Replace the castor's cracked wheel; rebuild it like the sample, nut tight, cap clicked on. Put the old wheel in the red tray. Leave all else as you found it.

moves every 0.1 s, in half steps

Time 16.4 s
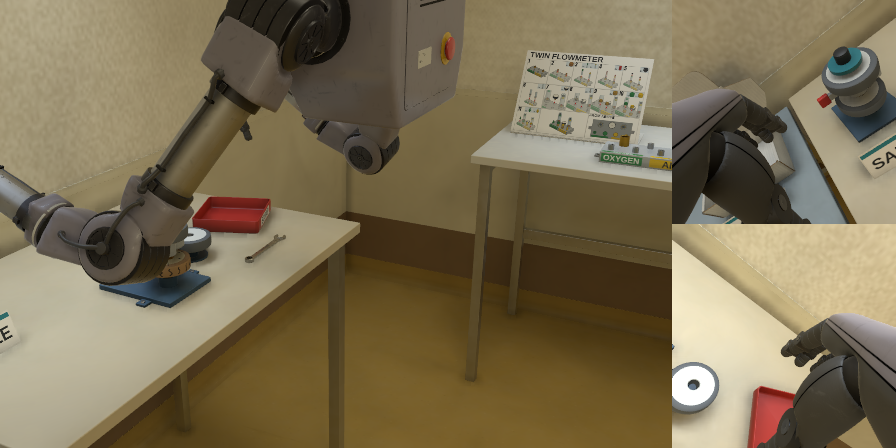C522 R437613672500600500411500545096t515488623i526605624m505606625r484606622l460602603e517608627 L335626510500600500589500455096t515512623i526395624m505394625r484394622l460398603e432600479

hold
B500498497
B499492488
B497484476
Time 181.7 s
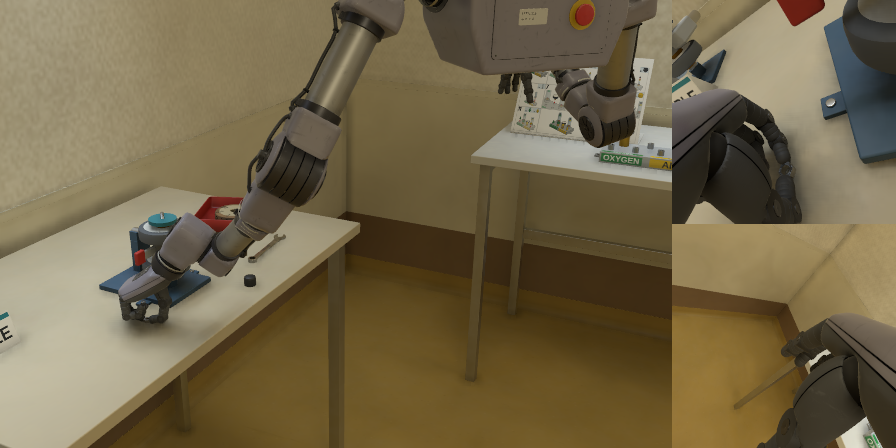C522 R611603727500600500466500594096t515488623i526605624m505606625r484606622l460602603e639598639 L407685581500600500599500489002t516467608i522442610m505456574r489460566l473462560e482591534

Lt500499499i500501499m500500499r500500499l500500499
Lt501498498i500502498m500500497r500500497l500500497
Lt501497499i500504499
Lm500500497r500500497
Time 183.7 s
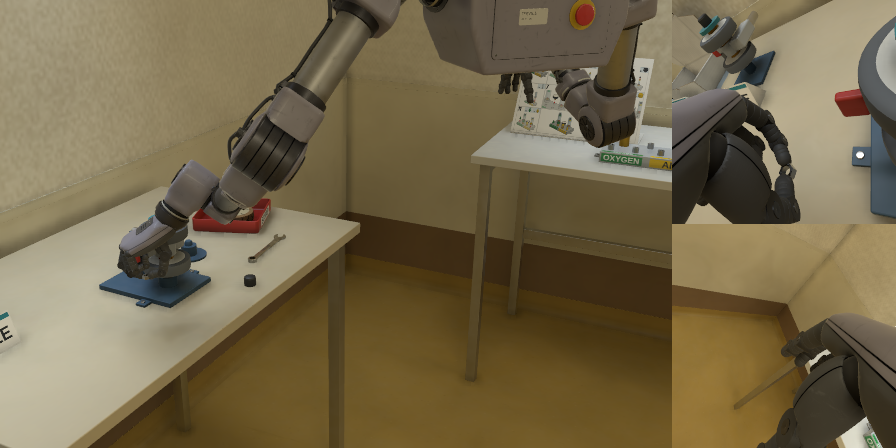C522 R612603727500600500466500594096t515488623i526605624m505606625r484606622l460602603e639598639 L408661585500600500598500521002t515466608i522443610m505455564r488457557l472461552e474582526

L505446532500458500500
L506448537500458500500
L507452542499458499500
L508456547499460499500
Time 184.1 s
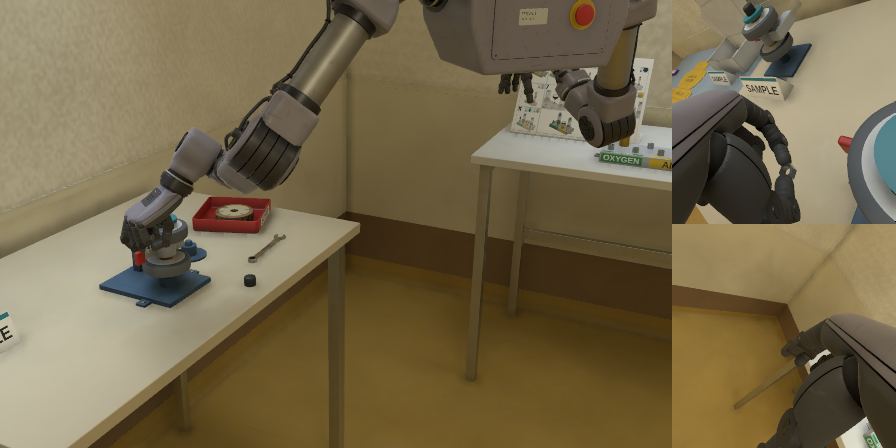C522 R612603727500600500466500594096t515488623i526605624m505606625r484606622l460602603e639598639 L409651592500600500587500549002t515466608i522443610m505455564r488457557l472461552e472585534

L508458552500460500500
L510460559500458500500
L510466565500462500500
L511472572499470499500
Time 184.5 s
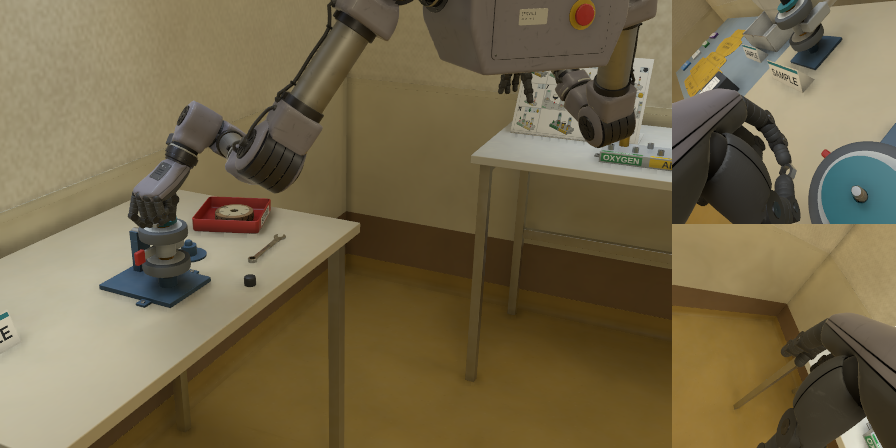C522 R612603727500600500466500594096t515488623i526605624m505606625r484606622l460602603e638599639 L411642604500600501570500572002t515466608i522443610m505455564r488457557l472461552e474592552

L513482565499480499500
L509496548
L505506527
L500506511i499505497
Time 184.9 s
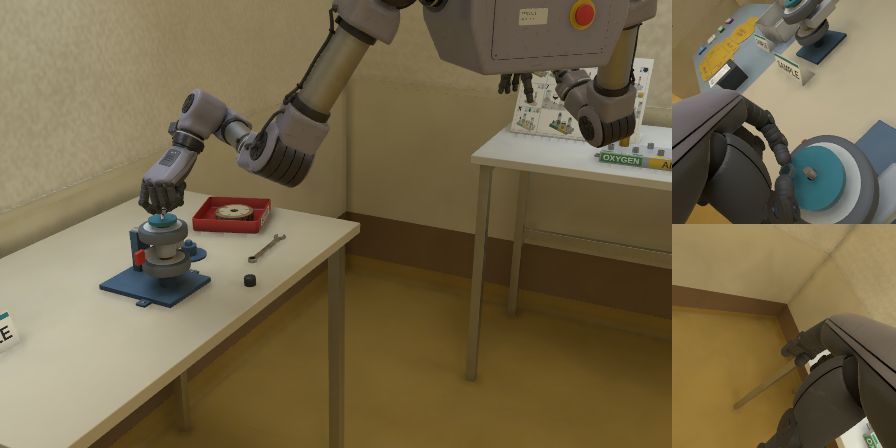C522 R612603727500600500466500594096t515488623i526605624m505606625r484606622l460602603e638599639 L413641614500600500563500578002t515466608i522443610m505455564r488457557l472461552e477595567

hold
hold
hold
L496498504499500501500
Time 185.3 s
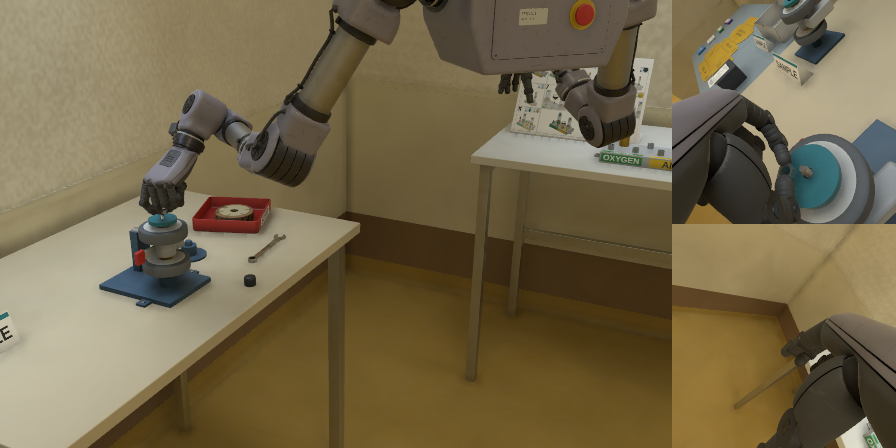C522 R612603727500600500466500594096t515488623i526605624m505606625r484606622l460602603e639598639 L413641615500600500563500577002t515466608i522444610m505455564r488457557l472461552e477595568

L490498510497500500500
L490498513497500500500
L492500509497500500500
L496502504
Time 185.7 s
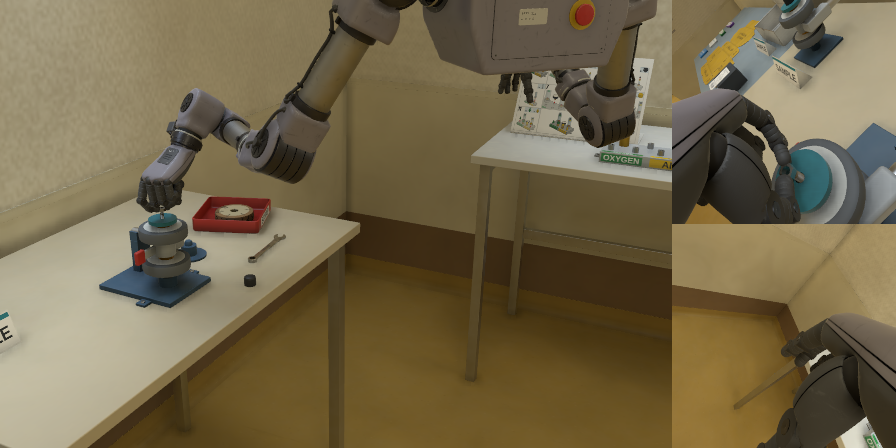C522 R612603727500600500466500594096t515488623i526605624m505606625r484606622l460602603e639598639 L411640617500600498563501577002t515466608i522444610m505455564r488457557l472461552e477595572

L499504501
L500506500
L500510500
L500512500
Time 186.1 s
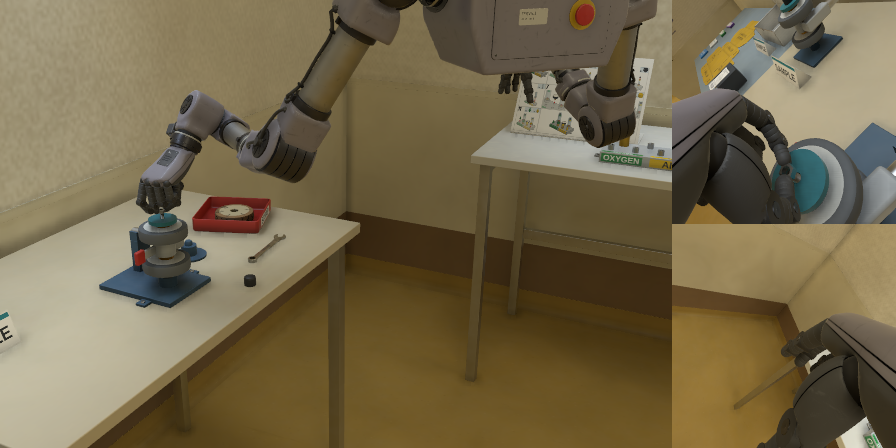C522 R612603727500600500466500594096t515488623i526605624m505606625r484606622l460602603e639598639 L411642617500600498563502577002t515466608i522444610m505455564r488457557l472461552e477595572

L500510500
hold
hold
hold
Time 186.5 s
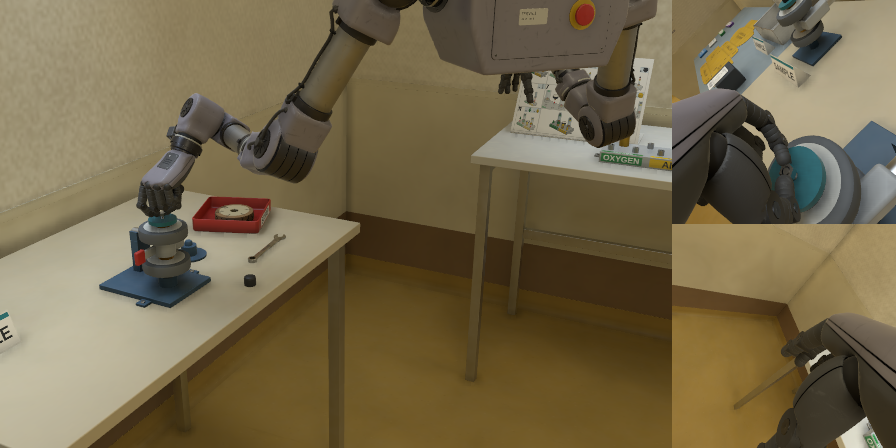C522 R612603727500600500466500594096t515488623i526605624m505606625r484606622l460602603e639598639 L411643617500600498563502577002t515466608i522444609m505455564r488457557l472461552e477596573

L500500500500522500500
L499500499500548500500
L497502500500578500500
L497502500500598500500
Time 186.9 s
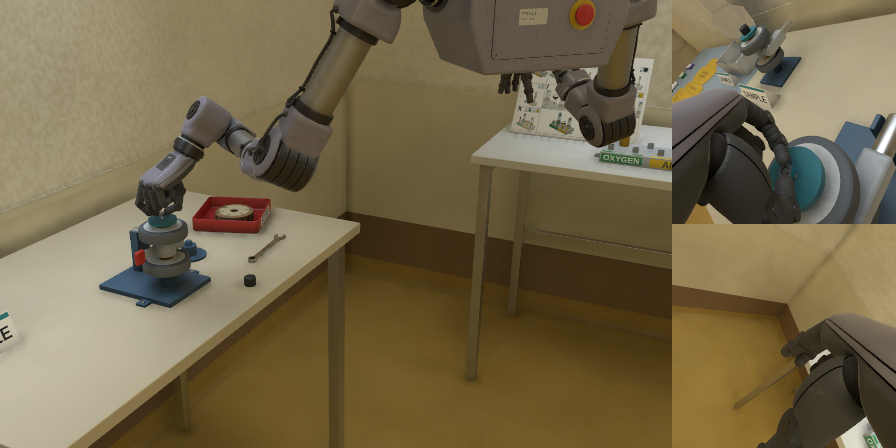C522 R612603727500600500466500594096t515488623i526605624m505606625r484606622l460602603e639598639 L410643617499600498588502547002t515466608i522444609m505455564r488457557l472461552e478596563

L497502500500612500500
L496500502500616500500
L497500503500618500500
L499500504501616499500
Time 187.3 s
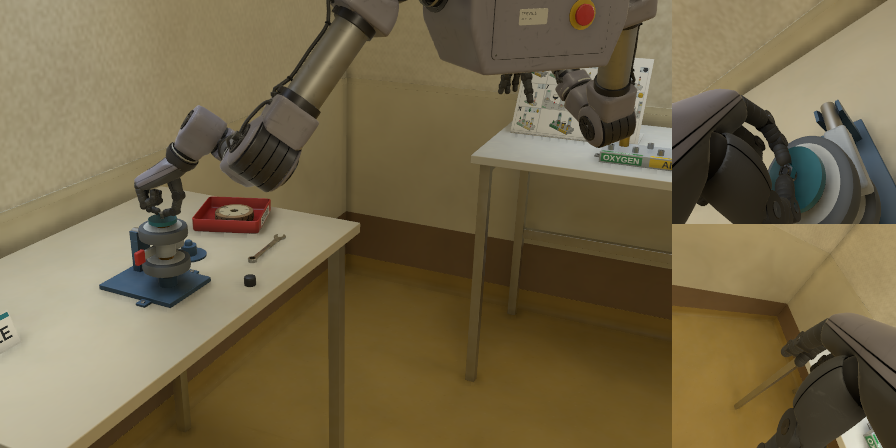C522 R612603727500600500466500594096t515488623i526605624m505606625r484606622l460602603e639598639 L409643617497600498595502468002t515466608i522444609m505455564r488457557l472461552e472587539

L500502503501616499500
L500502503503614497500
L501500501503598497500
L501500501501580499500
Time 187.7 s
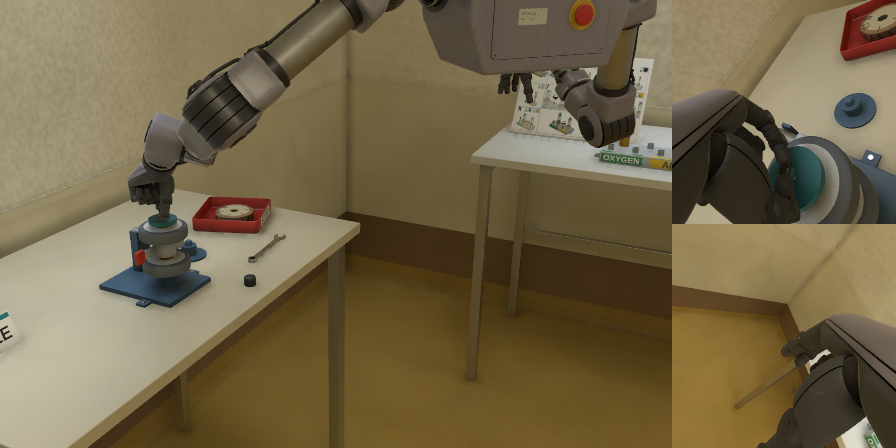C522 R611603727500600500466500594096t515488623i526605624m505606625r484606622l460602603e639598639 L409643618498600500548501412002t515466608i522443609m505455564r488457557l472461552e458567528

L501502501501572499500
L500502500501568499500
L500500500500564500500
L501502501500566500500
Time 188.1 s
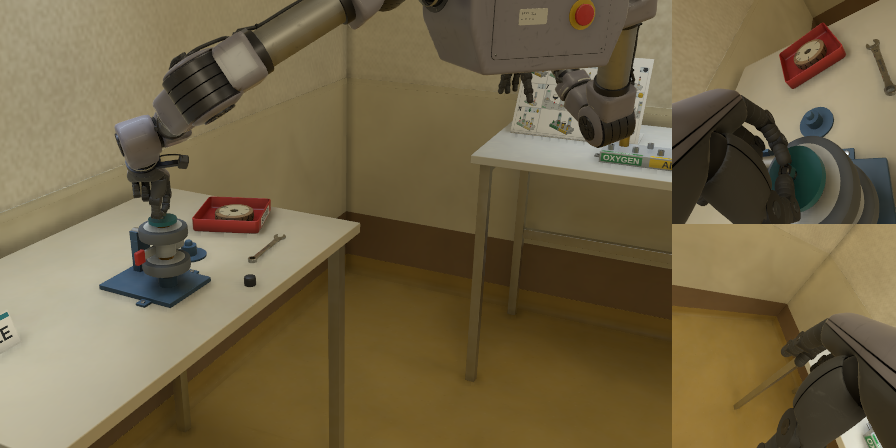C522 R612603727500600500466500594096t515488623i526605624m505606625r484606622l460602603e639598639 L409643618498600502502502400002t515466608i522443609m505455564r488457557l472461552e450559532

L503502500499572499500
L504500501499572499500
L504500501500564497500
L504500501501546499500
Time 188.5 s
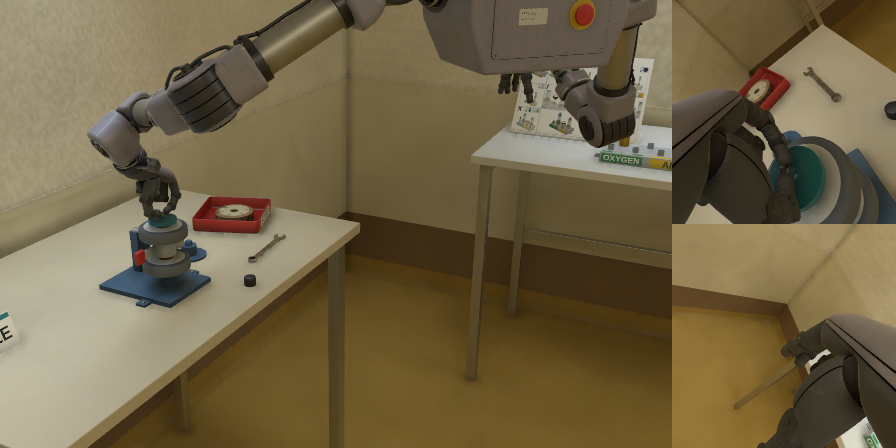C522 R611603727500600500466500594096t515488623i526605624m505606625r484606622l460602603e638599639 L410643619499600503456502410002t515466608i522444609m505455564r488457557l472461552e450565543

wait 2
L501502499
Lt502497499i500504498
Lt501498499i500502499
Lt499500500i500500501
Lt500501500i500499500
Lt500501500
Li500499499
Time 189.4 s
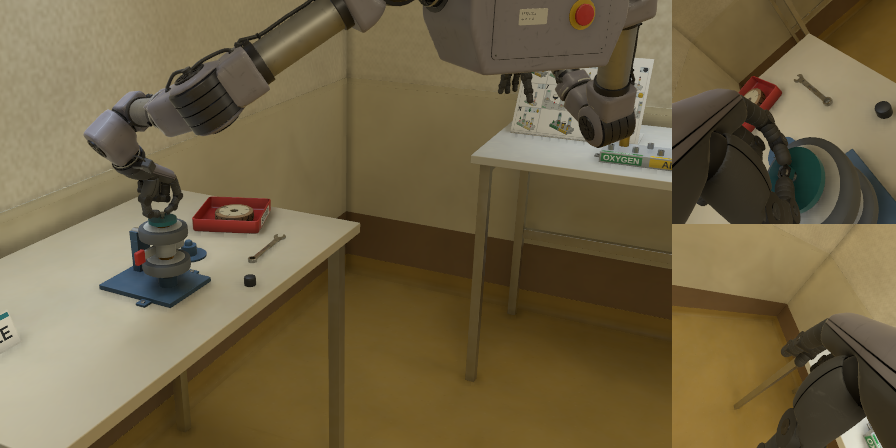C522 R612603727500600500466500594096t515488623i526605624m505606625r484606622l460602603e639598639 L410643619499600503452502412004t515468608i522443609m505455564r488457557l472461552e450566545

Lt500502500i500498500
Lt500506501i500494500m500500501r500500501l500500501
Lt501505500i501494500m500501505r500502504l500501504
Lt501502500m500501507r500501505l500501505
Lm500501507r500501505l500501505
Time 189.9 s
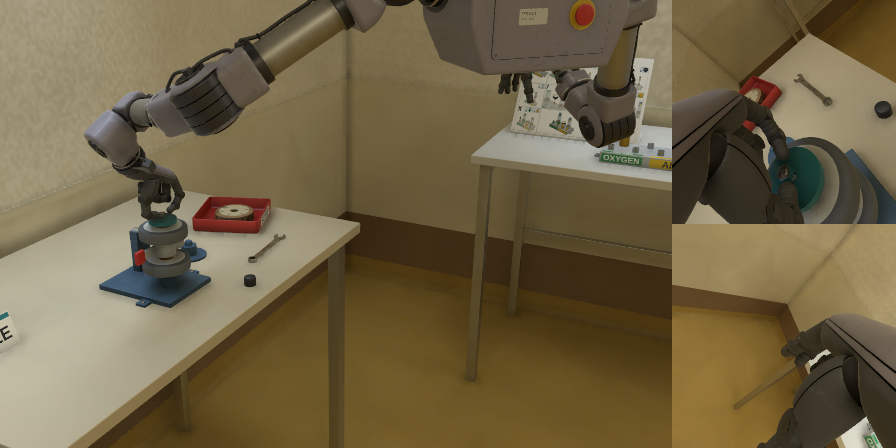C522 R612603727500600500466500594096t515488623i526605624m505606625r484606622l460602603e639598639 L410643619499600503452502412011t515473609i522437609m505456568r488459560l473461555e450566545

L499502499497502500500t500498500m500500505r500501505l500501504
L497506497496502499500t500499500m500500503
L503504491496500499500m500500502r500501503
L515498481
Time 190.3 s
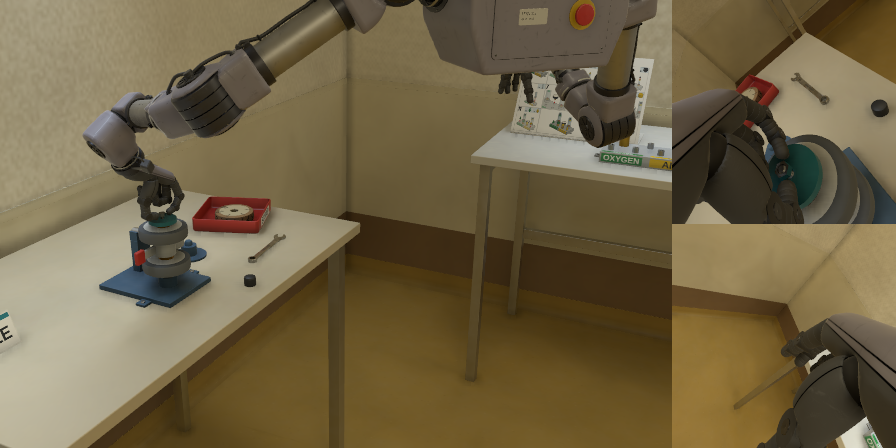C522 R612603727500600500466500594096t515488623i526605624m505606625r484606622l460602603e639598639 L410644618500600501451501413010t516471609i522436609m505457573r489460565l473462559e450567546

L524494487499492501500
L523496505500480500500
L508500521501472499500
L484500526501468499500
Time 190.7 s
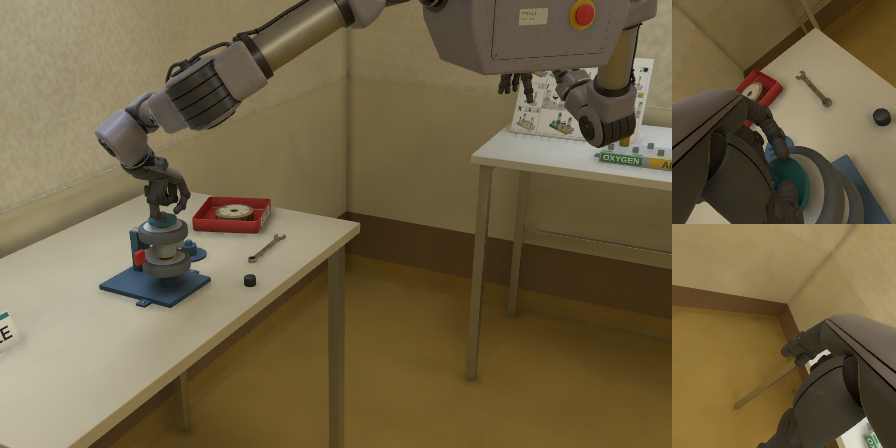C522 R612603727500600500466500594096t515488623i526605624m505606625r484606622l460602603e639598639 L414643618500600500462500408010t516471609i522436609m505457574r489460566l473462559e450563540

L467500523500468500500
L459500519500470500500
L462498502501470501500
L471500472501470501500t499497499
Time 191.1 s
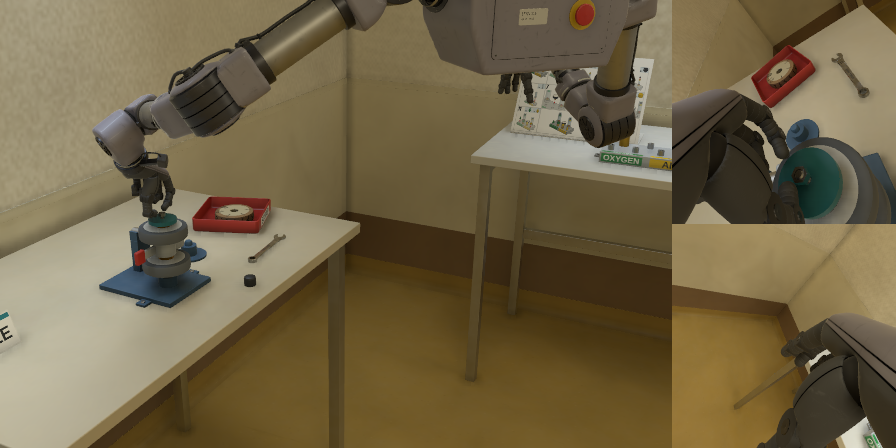C522 R612603727500600500466500594096t515488623i526605624m505606625r484606622l460602603e639598639 L407643622500600500484501401011t516472609i522436609m505457574r489460566l473462559e450565542

L492502453499470501500
L516502466499468501500
L536500485500468500500t500501500
L548502493500470500500t500501500
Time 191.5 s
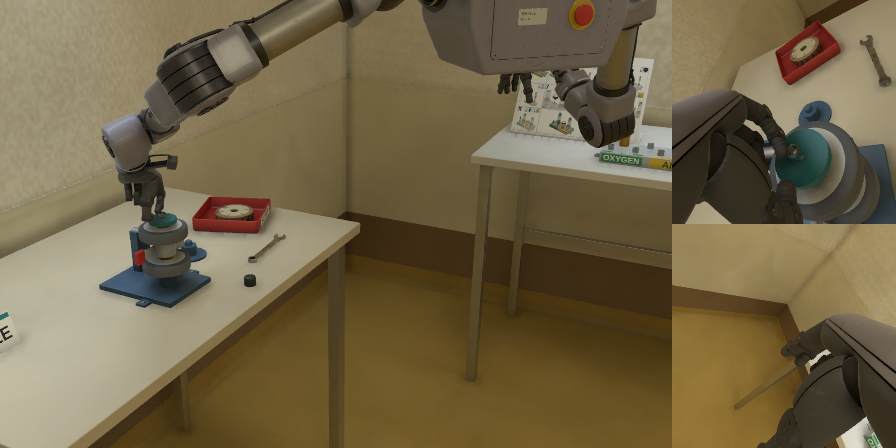C522 R611603727500600500466500594096t515488623i526605624m505606625r484606622l460602603e639598639 L406643615499600500507500400011t515471608i523434610m505457574r489460566l473462559e449555532

L553506512500472497500i500503499
L536508535500472497500
L494500541501470501500
L468498525501468501500
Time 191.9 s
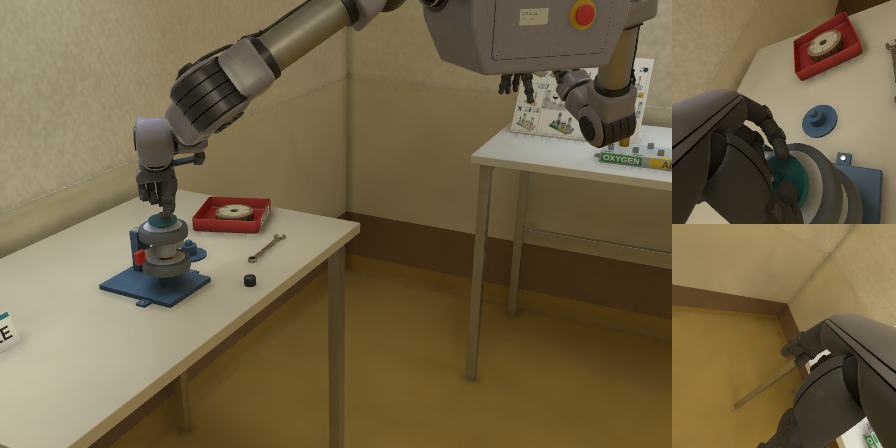C522 R612603727500600500466500594096t515488623i526605624m505606625r484606622l460602603e639599639 L413643620500600500527500404010t515472608i522436609m505457574r489460566l473462559e454563530

L459502499500468500500
L453500488500470500500t498498500
L464500474500470503500
L493500458500470503500t498496499
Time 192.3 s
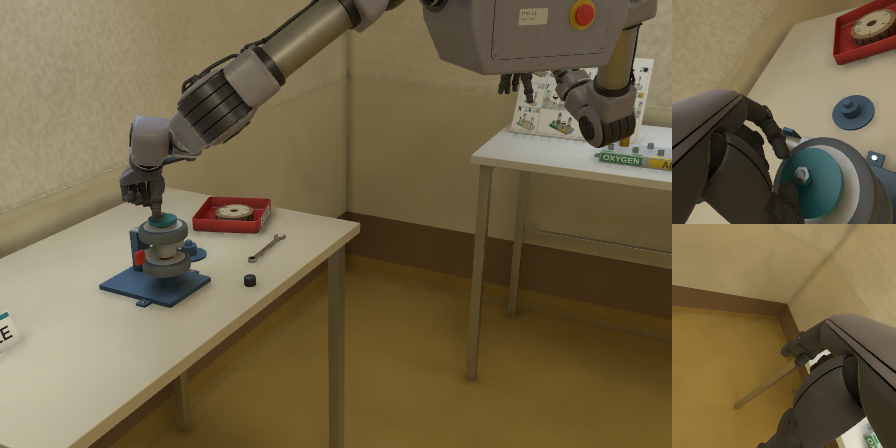C522 R611603727500600500466500594096t515488623i526605624m505606625r484606622l460602603e639598639 L405643618500600500548500412010t515472608i522436609m505457574r489460566l473462559e455566531

L525504460500468500500t500499500
L537502488500468500500
L541500515500468500500
L540500525500468500500
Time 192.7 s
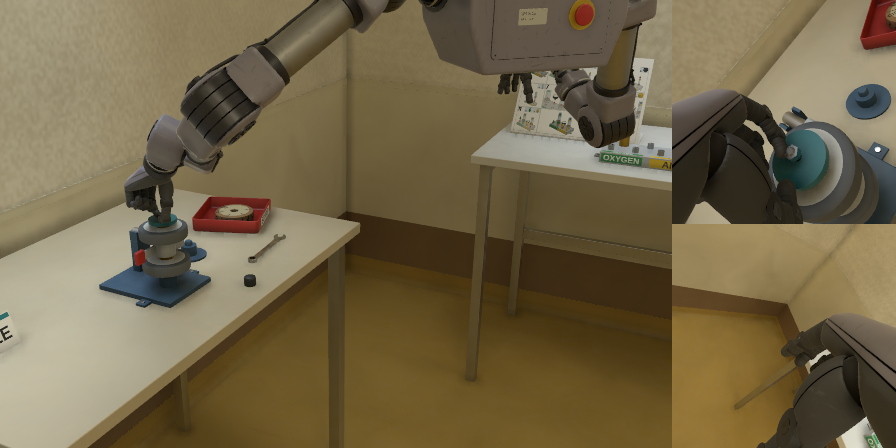C522 R611604727500600500466500594096t515488623i526605624m505606625r484606622l460602603e639598639 L410643614499600500567500426011t515471608i523433611m505457574r489460566l473462559e459567526

L526502533501470499500
L495504540500470500500
L468500528500470500500
L465498502500470500500
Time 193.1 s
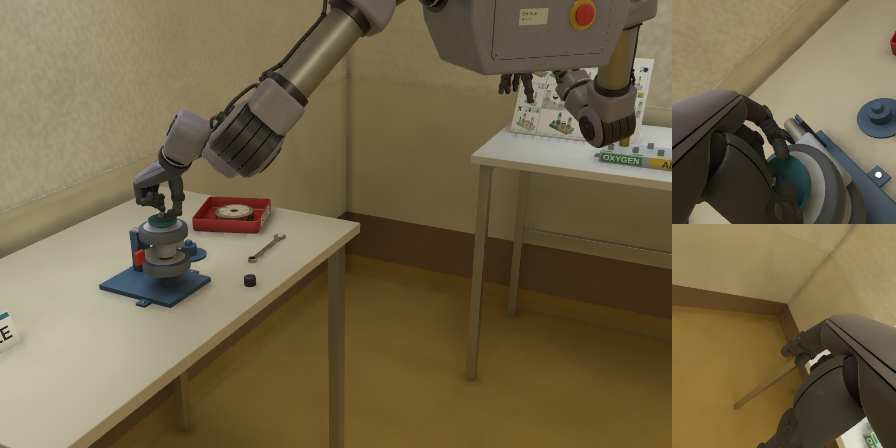C522 R612603727500600500466500594096t515488623i526605624m505606625r484606622l460602603e639599639 L410644621500600500581500442009t515471608i522436610m505457574r489460566l473462559e466580534

L470500474500470500500
L469502460499470501500
L485502452497468500500
L515500459499470501500t495495498
